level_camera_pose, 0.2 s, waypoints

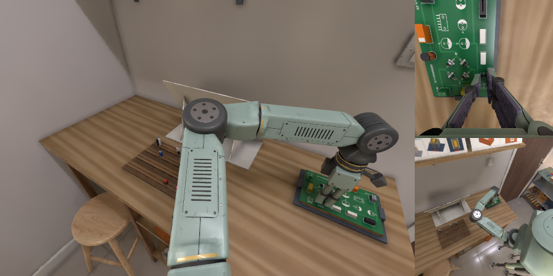R 357 483 318, 0 100 0, -50 0 -86, 11. Base. Camera 539, 0 62 78, 100 0 0
R589621330500600500450500414011 B500500500

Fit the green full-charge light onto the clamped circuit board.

R589622330500600500450500414000
